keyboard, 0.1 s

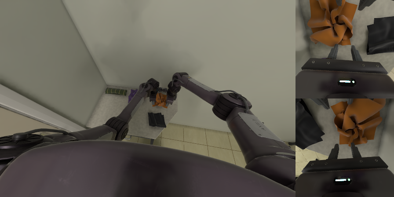R 161 707 410, -5 100 1, 21 0 98, 39. L 48 708 428, 6 100 -1, -13 0 -99, 42. Base. Head 9 57. Camera 1562, 0 84 54, 100 0 0

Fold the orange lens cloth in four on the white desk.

L> a1 w1
